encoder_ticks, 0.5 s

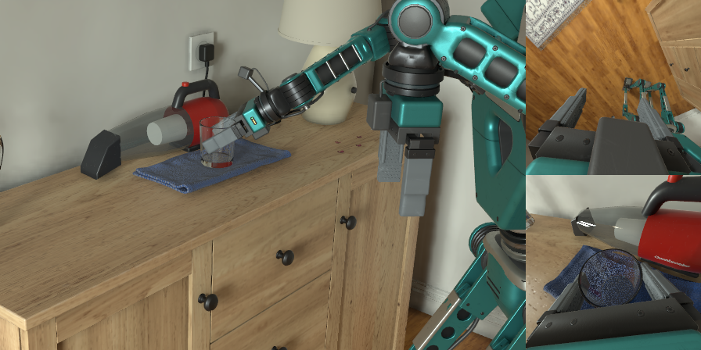R joints 92 76 -113 108 -157 44 84, 551 -418 65, 81 -19 -56, -23 -97 -1, 94. L joints 135 70 -106 92 -73 116 -156, 389 413 296, 0 0 -100, 0 -100 0, 94. Torso joints 121. Camera 687 1356 696, -13 -92 -37, -99 12 4
3093,2911,768,3282,262,2543,2999,94,3585,2839,840,3096,1217,3362,276,94,121

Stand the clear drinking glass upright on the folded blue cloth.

3128,2957,788,3346,313,2583,2941,94,3585,2839,840,3097,1217,3363,277,94,121
